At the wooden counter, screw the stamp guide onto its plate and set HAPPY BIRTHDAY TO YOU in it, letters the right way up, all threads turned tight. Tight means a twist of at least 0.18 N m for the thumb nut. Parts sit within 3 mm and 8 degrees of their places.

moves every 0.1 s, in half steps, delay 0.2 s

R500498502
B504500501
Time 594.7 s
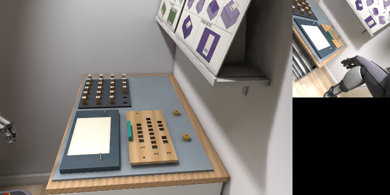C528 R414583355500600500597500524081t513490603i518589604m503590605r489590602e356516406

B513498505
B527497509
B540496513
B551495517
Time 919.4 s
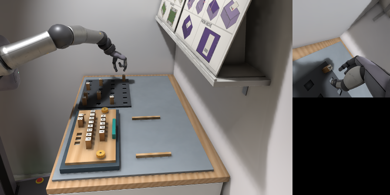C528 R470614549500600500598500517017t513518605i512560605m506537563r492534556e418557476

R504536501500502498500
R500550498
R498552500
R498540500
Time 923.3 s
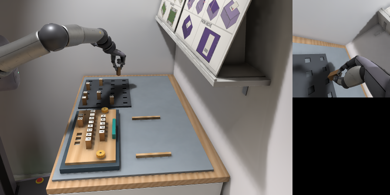C528 R466605521500600500568500574004t513528604i513552605m506537554r492534549e425549434

R475502385500422500500e484562385
R475502385500422500500r500501499
R475500385500422502500
R475500385500422502500
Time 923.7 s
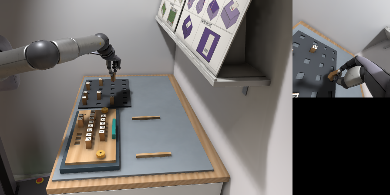C528 R462605502501600500528500596005t513528604i513552605m506538553r492535547e422559414

R475500387500422502500
R473502387500420502500
R475500387500420502500
R475502387500422502500
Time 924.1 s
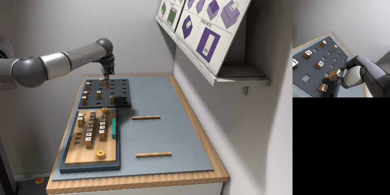C528 R458605482501600500483500599005t513528604i513552605m506538553r492536547e417565403

R475500385500422502500
R475500385498422502500e486516479
R475500385498422502500
R475500387498422502500
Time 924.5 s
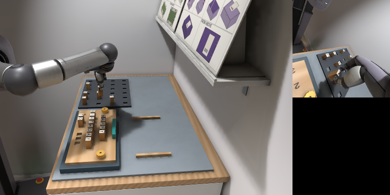C528 R453605462501600501441500581005t513528604i513552605m506538553r492536547e414568398

R475500385500422502500
R475500387500422502500
R477500398498430502500e483492482
R480500413498438502500e480466486
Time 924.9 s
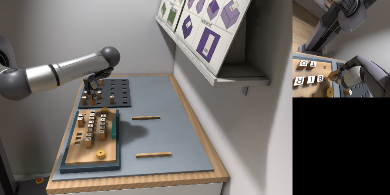C528 R449605443501600501411500546005t513528604i513552605m506538553r492536547e411569394

R483500421498444502500e476442489
R481502419498444500500e469430490
R480508415498444500500e469434492
R483526428498452500500e471456490
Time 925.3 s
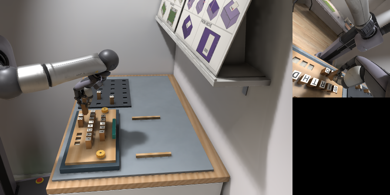C528 R447606430500600501401500516005t513528604i513552605m506538553r492536547e407561392

R488542449498466502500e485478495
R493548472500482502500e494496497
R496540489
R498524498
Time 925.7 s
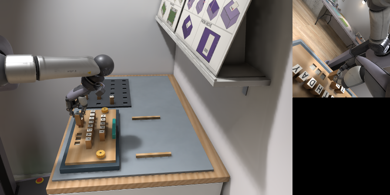C528 R444612418500600500401500489005t513528604i513552605m506538553r492536547e404556390

hold
hold
hold
hold
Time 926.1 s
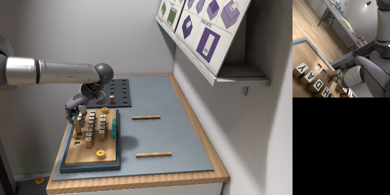C528 R444615417500600500401500488005t513528604i513552605m506538553r492536547e404557390

hold
R499498504
hold
R499500504
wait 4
R499502504500496500500
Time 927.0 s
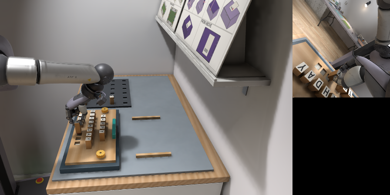C528 R444615418500600500401500488005t513528604i513552605m506538553r492536547e404556391

R499508504500494502500
R499512504
R500512502
R500512502
R498512502
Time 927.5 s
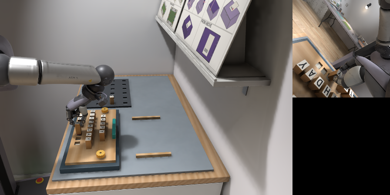C528 R444617418499600500401499486005t513528604i513552605m506538553r492536547e405557391

R498512502
R498512502
R500510502
R500506502
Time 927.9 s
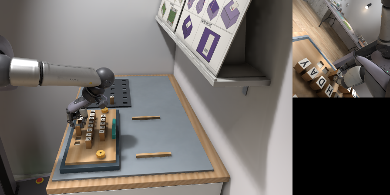C528 R444619418499600500401499486005t513528604i513552605m506538553r492536547e405557391

hold
R498500502
hold
hold
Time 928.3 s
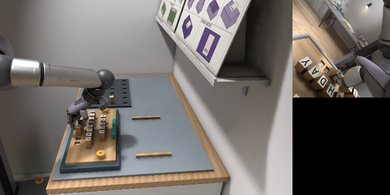C528 R444620418499600500401499486005t513528604i513552605m506538553r492536547e406557392

R498500502500500502500t501507498i501492498
Rt500501500i500499500
Rt500499500i500501500
R500500502t500498500i500503500
Rt500497500i500504500
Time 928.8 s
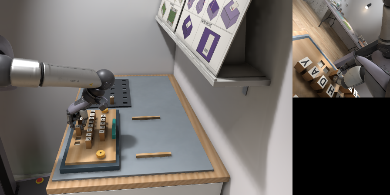C528 R444620418498600500401498486006t513527604i513553605m506538553r492536547e406557392

Rt500494500i500506500m500500502r500499502
Ri500504500m500499505r500499504
Rt500496500m500498506r500499504
Rm500499506r500499505
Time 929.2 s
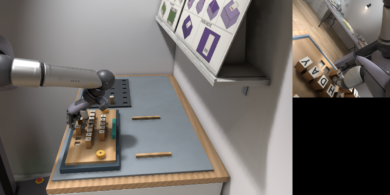C528 R444620418498600500401498486015t512521604i513559605m506538555r492535549e406557392

Rm500500505r500499504
Rr500499504
hold
R498492502
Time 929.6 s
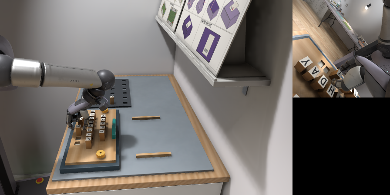C528 R444620418498600500401498486016t512520604i513559605m506537561r492534553e406557392

R498476502
R498464502
R500462502
R498472502498504500500
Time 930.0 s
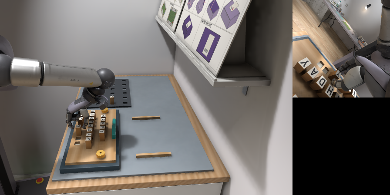C528 R444616418498600500401498486016t512520604i513559605m506537562r492534555e405556392

R500484502498514500500
R500492502500530500500
R500498500500548500500
R498498500500562500500
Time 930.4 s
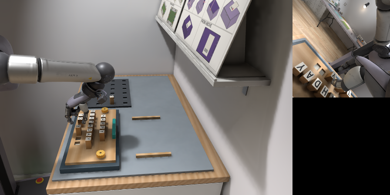C528 R444614418498600500400498493016t512520604i513559605m506537562r492534555e404556391

R498498502500570500500
R498498502500572500500
R500498502500574500500
R500498502500574500500
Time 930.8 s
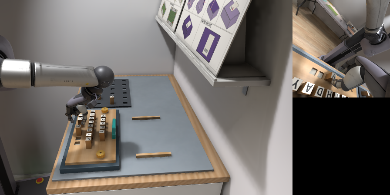C528 R444614418498600501405498531016t512520604i513559605m506537562r492534555e401558388

R498498502500574500500
R498500502500574500500
R499500504500574500500
R500500510502574500500
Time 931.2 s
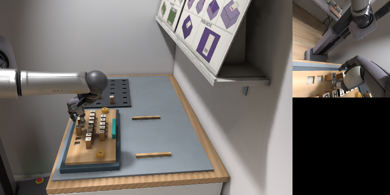C528 R444614418499600501432498573016t512520604i513559605m506537562r492534555e394564381

R501498515502576500500
R504498519500576500500e457586479
R506498522500576502500e458572486
R507498526500574502500e459560490
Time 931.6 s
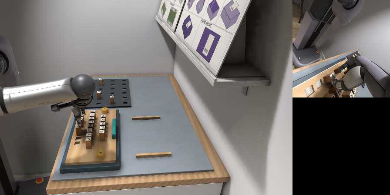C528 R445614420500600502470498595016t512520604i513559605m506537562r492534555e386579376

R508498530500574502500
R509498536500574500500
R510498541500576500500
R512498545502576500500
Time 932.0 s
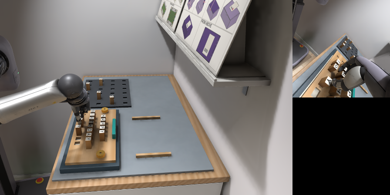C528 R446614424500600502508498600016t512520604i513559605m506537562r492534555e380588375

R513498549502576500500
R514498554502574500500
R515498558500574500500
R517498560500574500500
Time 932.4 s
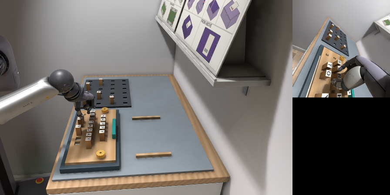C528 R449614433501600502555498583016t512520604i513559605m506537562r492534555e377591375

R516500562502576500500
R516500562502576500500
R516500562502576500500
R517498560502576500500
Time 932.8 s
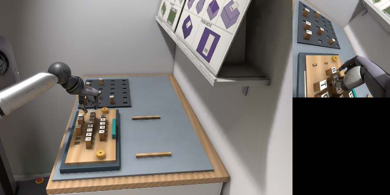C528 R452614443501600501586499551016t512520604i513559605m506537562r492534555e382584375

R517498560502576500500
R517498560502576500500e585366565
R519500561500576500500e589368587
R519498561500576500500
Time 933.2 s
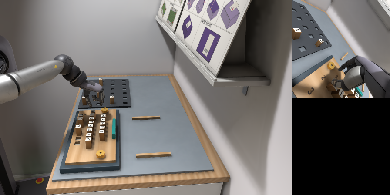C528 R455614454501600501600499510016t512520604i513559605m506537562r492534555e395566381

R517500560500576500500
R516498562500576500500
R517498560500576500500
R516498562500574500500
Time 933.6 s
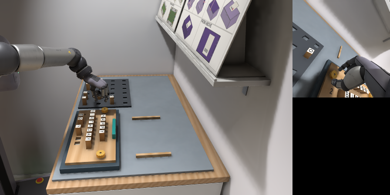C528 R458614462501600500596499470016t512520604i513559605m506537562r492534555e409548401

R515498562500574500500e551484618
R515498562500574500500e545498615
R515500560500576500500
R515500558500574500500
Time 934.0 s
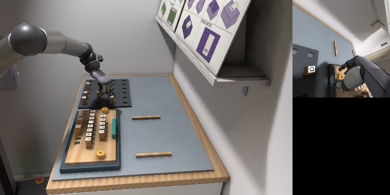C528 R461614473500600500569500428016t512520604i513559605m506537562r492534555e419543422

R514498556500570500500
R511498549500560500500
R509498538500546500500
R505502525500530500500
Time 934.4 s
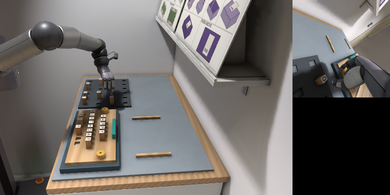C528 R464614482500600500535500407016t512520604i513559605m506537562r492534555e423545440

R502510513
R499524504
R498544502
R498552500
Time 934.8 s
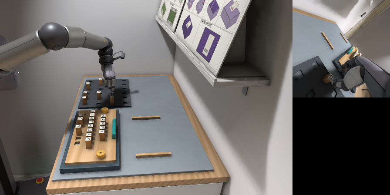C528 R465616485500600500526500404016t512520604i513559605m506537562r492534555e424548445

R498548502
R498534502
hold
hold
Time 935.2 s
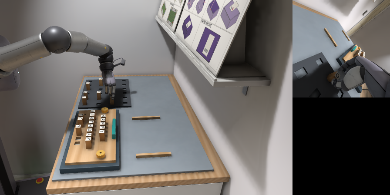C528 R465624485500600500526500404016t512520604i513559605m506537562r492534555e425551447

R498500500
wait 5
R498498500
hold
hold
R496498501t500505500i500496500
R494498501
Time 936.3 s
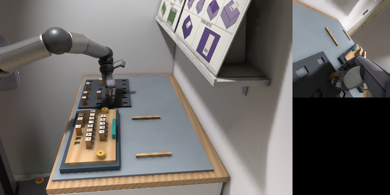C528 R465625485500600500527500404016t512520604i513559605m506537562r492534555e425551447

R494498501t500505500i500496500
Rt500504500i500495500
R496498501t500504500
Rt500504500i500495500
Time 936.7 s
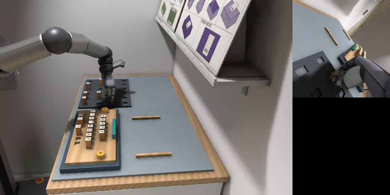C528 R464625485500600500527500404007t512525605i513554605m506537562r492534555e425551447

Rt500502499i500497499
R498496500t501507498i501492498m499500499r500500499
R498482500t501513496i502488496m500500497r500500497
R496462497500498500500t501514495i502487495
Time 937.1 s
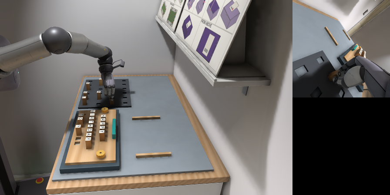C528 R464624485500600500527500404006t513526604i513552605m505537562r492534555e425551447

R494434487500492500500t501515495i502486495m500500497e488468469
R491414472500484500500m500500497r500500498e480456447
R487412453500474500500r500500498e472450423
R482424435500464500500m500500497r500500498e467452406
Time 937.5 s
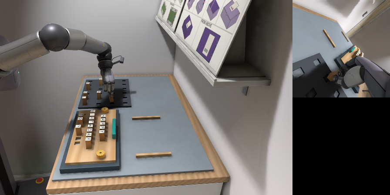C528 R463616483500600500531500405005t512527604i513551605m506537558r492534552e423546442

R478450424500458500500e466466394
R477474420500456500500m500500498r500500498e462482389
R477490420500454500500t502514495m500500498e460498388
R477498420500454500500e457508386
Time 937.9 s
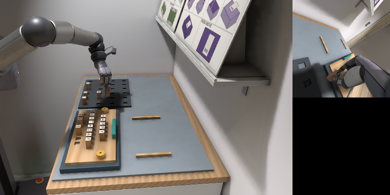C528 R460605469500600500554500416005t512527604i513551605m506537555r492534549e418539425

R477498420500454500500m500501498r500501499e451518385
R477498420500456500500e445532383
R477498420498456500500
R477500420498456500500t502514496r500501499
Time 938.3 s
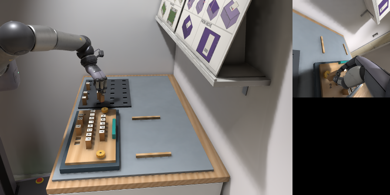C528 R457605456500600500573500431005t512527604i513552605m506538553r492534548e409542405

R477500420498454500500
R476500422500454500500
R476498424500454500500
R478500424500454500500
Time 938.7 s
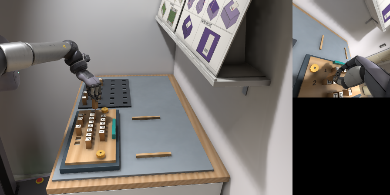C528 R453605442500600500588500453005t513527604i513552605m506538553r492535547e397555386

R478500422500454502500e418678451
R479502421498454502500e415662473
R478502416498456502500e416636492
R476500416498456500500e422616505
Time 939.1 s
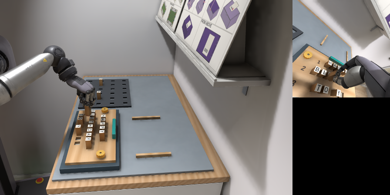C528 R449605427500600501598500483005t513527604i513552605m506538553r492535547e383584376

R478500424498458500500e431590509
R482502435498462500500e442558507
R488506455498472500500e458530504
R493510472498482500500e471516503
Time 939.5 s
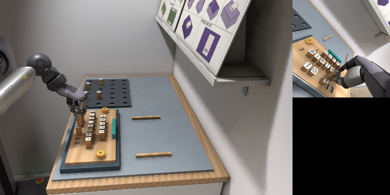C528 R445606414500600500600500507005t513527604i513552605m506538553r492535547e370601376

R496528487e473514503
R499542496
R500546502
R500538502
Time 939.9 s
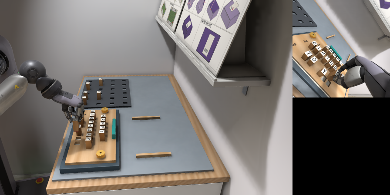C528 R445611411500600500599500512005t513527604i513552605m506538553r492535547e365604377

R499524504
hold
R500502502
hold
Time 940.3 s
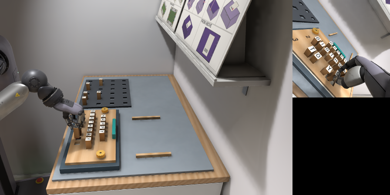C528 R445615411500600500599500512005t513527604i513552605m506538553r492535547e363605378

hold
hold
hold
R502498502
hold
hold
R501500504
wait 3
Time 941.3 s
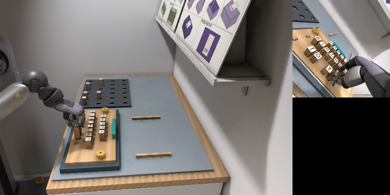C528 R445615411500600500599500512005t513527604i513552605m506538553r492535547e363605378

hold
R502498502502500498500
R502502502503500496500
R502506502
R500510502
R500512502
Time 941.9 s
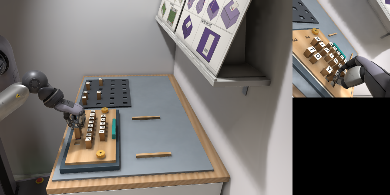C528 R445615412502600501599498512005t513527604i513552605m506538553r492535547e362606378

R500514502
R500514502
R500510502
hold
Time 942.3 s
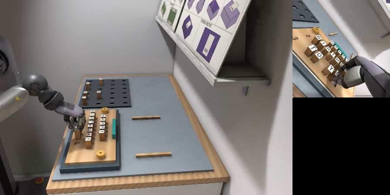C528 R445618412502600501599498512005t513527604i513552605m506538553r492535547e361607378

R500502502
hold
hold
hold
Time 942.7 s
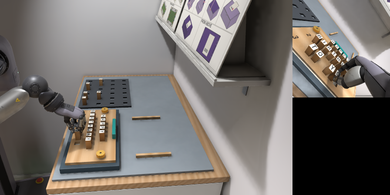C528 R445618412502600501599498512005t513527604i513552605m506538553r492535547e361607378

Rt501511497i502490497r500501500
Rt500504499i500496499r500501500
Rt500499500i500501500r500499500
Rt500498500i500502500r500499500
Rt500497500i500503500
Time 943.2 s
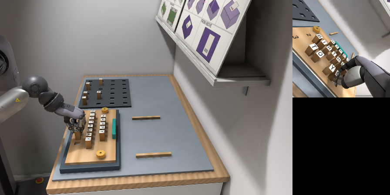C528 R445618411502600501599498512007t512526605i513553605m506538553r492536547e361607378

Rt500496500i500504500
R500498502t501494500i500505500m500498503r500499504
Rm500498506
Rt500497500m500499507r500499505
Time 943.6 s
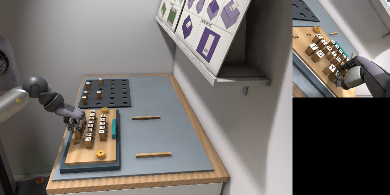C528 R445618412502600501599498512014t513521605i513558605m506537554r492534549e361607378

Ri500501500m500500505r500500505
Rm500501504
Rm500500502
R500496502
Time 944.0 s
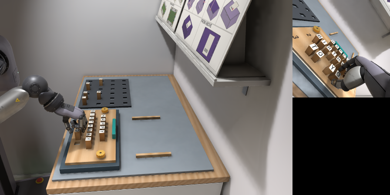C528 R445618412502600501599498512017t513519605i513559605m506537561r492534555e361607378

R500486502
R500472502m499500501
R501470506500498500500
R502478513500496500500
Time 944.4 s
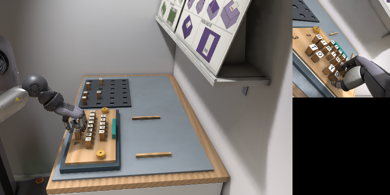C528 R445616411502600501599498512016t513519605i513559605m505536562r492534555e361606378

R500488533500488500500
R500494555500480500500e523488496
R497496587500470500500e536480495
R497498611500460500500
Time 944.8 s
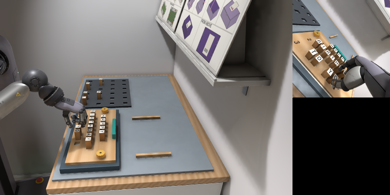C528 R445614417502600501598498520017t513519605i513559605m505536562r492534555e364604377

R496500626498456500500
R497500632500452500500
R497500634500452500500
R497500634500452500500
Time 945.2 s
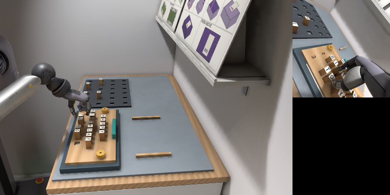C528 R445614438501600500590499544017t513519605i513559605m505536562r492534555e374596375

R497500634500452500500
R495500631500452500500
R497500632502452500500
R497500634502452500500
